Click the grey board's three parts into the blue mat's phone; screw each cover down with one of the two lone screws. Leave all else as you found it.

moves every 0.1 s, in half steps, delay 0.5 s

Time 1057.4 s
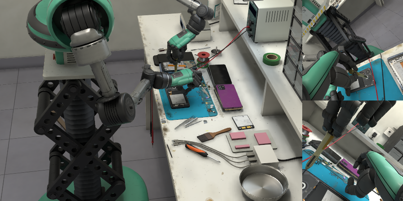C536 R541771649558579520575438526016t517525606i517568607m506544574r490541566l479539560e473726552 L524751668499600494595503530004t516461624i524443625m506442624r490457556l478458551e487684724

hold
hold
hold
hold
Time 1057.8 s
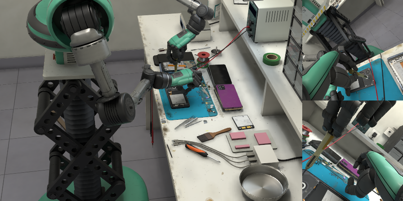C536 R541771649558579520575438526016t517525606i517568607m506544574r490541566l479539560e473726552 L524751668499600494595503530004t516461624i524443625m506442624r490457556l478458551e487684724

hold
hold
L500498500
hold
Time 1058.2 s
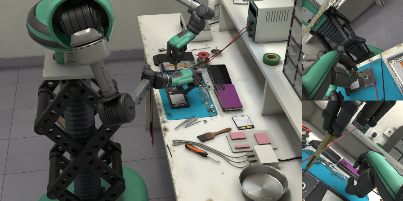C536 R541771649558579520575438526016t517525606i517568607m506544574r490541566l479539560e473726552 L524751668499600494595503530004t516461624i524443625m506442624r490457556l478458551e487684724

L502496500
L502492500
hold
hold
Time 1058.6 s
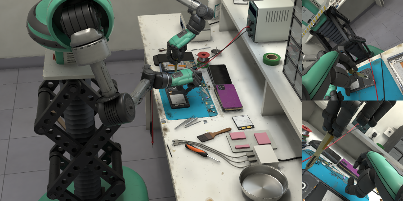C536 R541771649558579520575438526016t517525606i517568607m506544574r490541566l479539560e473726552 L524751668499600494595503530004t516461624i524443625m506442624r490457556l478458551e487684724

hold
R492498498 L502488498502490504500
R484496493 L506478496506480508500
R480496491 L508480494512470511500
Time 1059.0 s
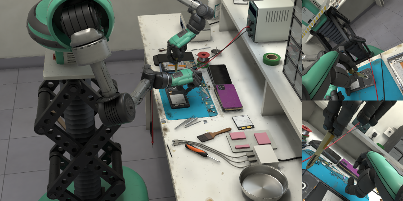C536 R541771649558579520575438526016t517525606i517568607m506544574r490541566l479539560e473726552 L524750668499600494595503530004t516461624i524443625m506442625r490457556l478458551e487684724

R482496491 L506488494517462513500
R478496491500502500500 L506494496519456513500
R472494491 L508496496521454515500
R468494489500502500500 L510498496521452515500
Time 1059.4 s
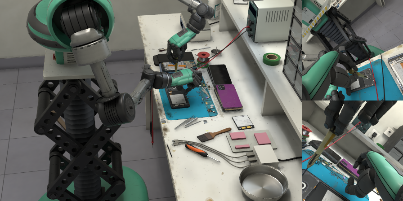C536 R540770648558579520575439526016t517525606i517568607m506544574r490541566l479539560e472726551 L525749668497600495594505534004t516461624i524443625m506442625r490457556l478458551e487684724

R466492488500502500500 L510502496521452515500e504496496
R466492492 L510506496526454511500e504492498
R468492499500502500500 L510506496530456509500
R470490509500504500500 L510510496532456507500
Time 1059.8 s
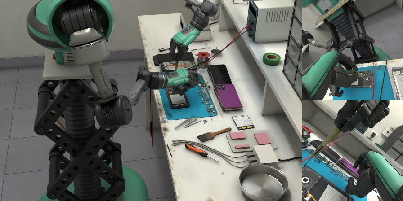C536 R535769646558579520575439525016t517525606i517568607m506544574r490541566l479539560e469726549 L526746668487599505579507561004t516461624i524443625m506442625r490457556l478458551e488684723

R473488521500504500500 L512512499534458506500
R473488527500504500500 L512514499536458506500
R475488529498504500500 L512514499536458506500
R483488529500504500500 L510514498536458506500
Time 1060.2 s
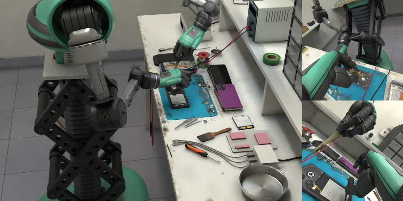C536 R528768644559579519575439524016t517525606i517568607m506544574r490541566l479539560e466726547 L528747667474595517553500585004t516461624i524443625m506442625r490457556l478458551e490683722

R491490528 L510518498536458506500
R495494528500502500500 L514524499538460504500e519492479
R497494528 L516528499538464502500
R499494526500502500500 L514526499534470500500
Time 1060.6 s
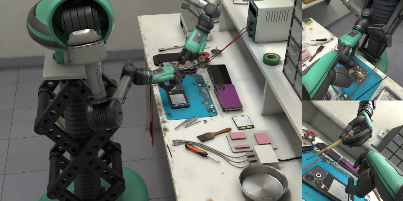C536 R522765649559579517576439522016t517525606i517568607m506544574r490541566l479539560e463728552 L530749667461587530525479595004t516461624i524443625m506442625r490457556l478458551e491683719

R501496522e507502522 L508524500528476499500
R499496516 L506524502518486499500
R499496512 L506522504
R502496510 L504514502502500500500
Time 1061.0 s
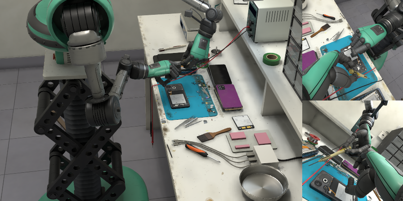C536 R520763655559579516576438520016t517525606i517568607m506544574r490541566l479539560e462730558 L532754667447576539498453588004t516461624i524443625m506442625r490457556l478458551e495682715

R502498510500502500500
hold
hold
hold
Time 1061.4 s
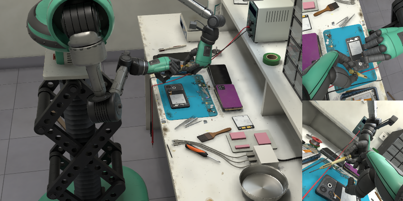C536 R520763659560579515576438520016t517525606i517568607m506544574r490541566l479539560e463730562 L534759668441568543485438577004t516461624i524443625m506442625r490457556l478458551e497683711

hold
hold
L500498500
hold
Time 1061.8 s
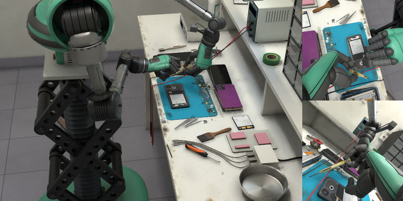C536 R521762661560579515577438519016t517525606i517568607m506544574r490541566l479539560e463730563 L534760668441568544486438577004t516461624i524443625m506442625r490457556l478458551e497683710

L500498498
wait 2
L498502504
L498504508
L495506512
L495508512
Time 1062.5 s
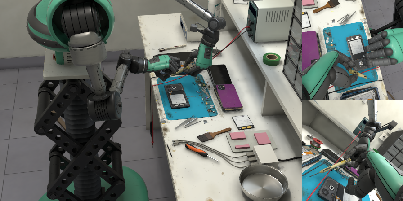C536 R521762661560579515577439519016t517525606i517568607m506544574r490541566l479539560e463730563 L534760668441568544486438577004t516461624i524443625m506442625r490457556l478458551e497683710

L496508508
L496506504
hold
hold
